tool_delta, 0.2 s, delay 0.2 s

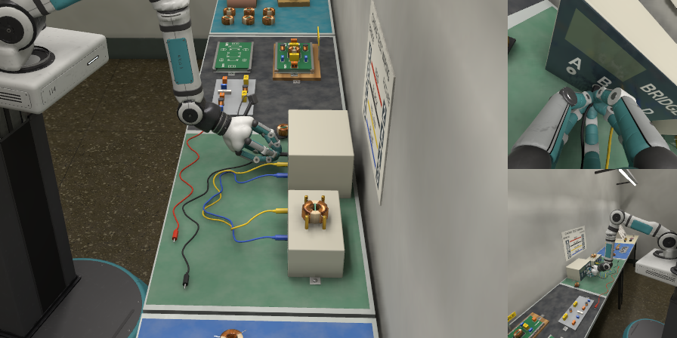R 44 988 1568, 86 51 -3, -20 26 -95, 4, tips 0 -8 145, 9 -2 145, 3 10 145, -8 9 147, -11 -2 148. Base. Camera 1037, -1 55 83, 100 1 0

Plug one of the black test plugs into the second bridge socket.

R502500502500502500531t500526479i464511466m480467466r526467462l540511461 B501500500
